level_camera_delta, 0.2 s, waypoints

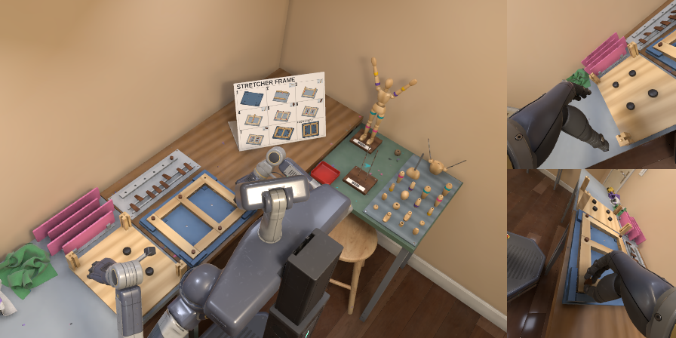R 102 1531 1139, -4 100 -5, -87 -6 -49, 7, tips 15 36 124, 24 58 125, 6 57 124, -10 43 56, -22 42 51. L -304 1368 698, 0 100 0, 76 0 -64, 96, tips 15 12 123, 21 -106 124, 4 -106 125, -13 -107 122, -28 -104 102. Base. Camera 1571, 7 76 65, 100 -9 0

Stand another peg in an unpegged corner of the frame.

R500501500500500500509t500495500i500505500m500506500r500499500l501499500 L500500500500500500500 B500500500
